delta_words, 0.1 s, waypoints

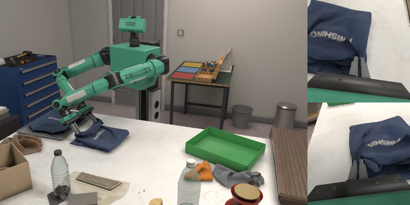R -384 815 1794, 73 61 -32, -41 1 -91, 4. L -460 810 1609, 55 80 -25, -40 0 -92, 6. Base. Camera 1687, 1 35 94, 100 -2 0

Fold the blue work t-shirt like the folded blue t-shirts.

R left 19 down 22 away 10 tipnear 2 tipright 5 close 3 L left 18 down 20 away 8 tipaway 0 open 2 B500500500
